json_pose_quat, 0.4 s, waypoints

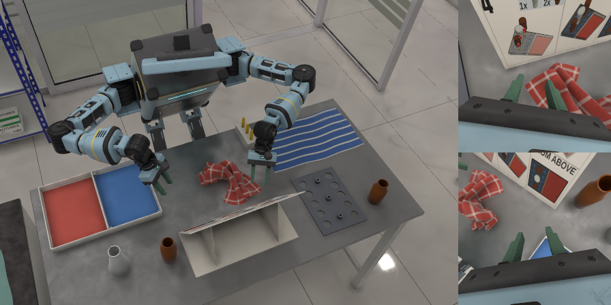R 547 -225 1018, 30 31 -90, 74 -68 1, 44. L 598 142 916, 50 -29 -81, -50 -87 0, 44. Base. Camera 1432 -422 2361, -55 28 -79, 41 91 4
{"right": {"position": [0.547, -0.225, 1.018], "rotation": [0.084, -0.892, -0.394, -0.204], "gripper": 0.044}, "left": {"position": [0.598, 0.142, 0.916], "rotation": [0.078, 0.920, -0.246, 0.295], "gripper": 0.044}, "base": [0.000, 0.000, 0.000]}

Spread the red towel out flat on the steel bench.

{"right": {"position": [0.488, -0.131, 0.981], "rotation": [0.115, -0.783, -0.588, -0.166]}, "left": {"position": [0.597, 0.142, 0.917]}}
